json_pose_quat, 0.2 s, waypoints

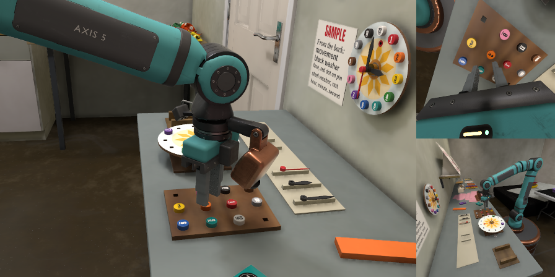R 480 2 53, 0 1 -100, 78 63 1, 30. Base. Camera 288 -531 414, 30 86 -41, 95 -31 5
{"arm": {"position": [0.480, 0.002, 0.053], "rotation": [0.004, -0.432, -0.902, -0.006], "gripper": 0.030}, "base": [0.000, 0.000, 0.000]}

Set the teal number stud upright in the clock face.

{"arm": {"position": [0.478, -0.026, 0.039], "rotation": [0.001, -0.432, -0.902, -0.002]}}
